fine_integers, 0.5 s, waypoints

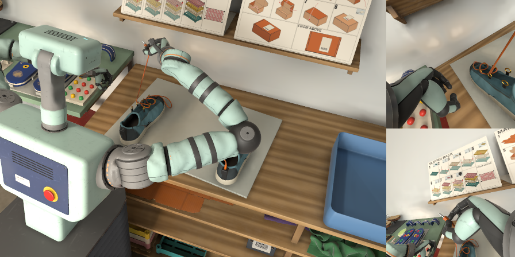R 484 -44 428, 5 91 -41, 100 -3 5, 0, tips 15 31 90, 16 45 92, 6 38 53. L 525 168 151, 2 -38 -93, -100 -4 0, 5, tips 14 -27 90, 15 -53 92, 6 -36 62. Base. Camera -445 -619 1123, 66 28 -70, 43 -90 5
48359,-4398,42809,-15259,-15377,-10371,0,1481,3053,9044,1594,4460,9190,572,3782,5309,52548,16770,15058,20488,-19791,4029,532,1415,-2651,9037,1480,-5275,9160,554,-3612,6176,0,0,0

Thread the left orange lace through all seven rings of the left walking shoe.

47696,-6720,40725,-15398,-15412,-10238,10,1829,4555,8229,1892,3066,8104,569,3784,5300,52549,16772,15059,20480,-19786,4042,512,1423,-2658,9037,1490,-5282,9160,473,-3621,6151,1,-8,1
